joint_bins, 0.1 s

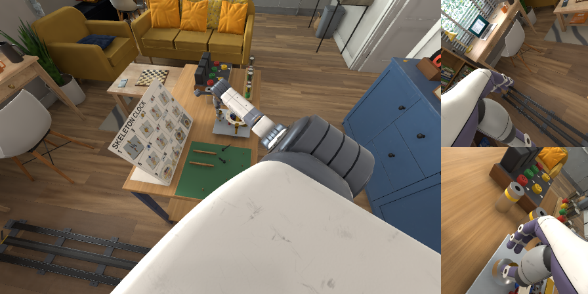R joints 13 39 5 76 13 -66 42, 538 -592 105, 0 0 -100, 64 -77 0, 27, tips 17 23 125, 24 65 125, 6 65 125, -10 40 65, -21 39 59. L joints 95 43 -68 113 68 -97 64, 539 152 492, 0 0 -100, -100 0 0, 96, tips 15 12 123, 21 -106 124, 4 -106 125, -13 -107 122, -28 -104 102. Torso joints 837. Base. Head -52 55. Camera 95 -55 738, 36 -45 -82, -78 -62 0

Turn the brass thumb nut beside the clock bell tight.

129 130 128 124 134 133 120 57 128 129 128 128 128 128 128 128 128 128 128 128 128 128 128 128 128 128 128 128 128 128 255 128 128 128 128 128 128 128 128 128 128 128 128 128 128 128 128 128 128 128 128 128
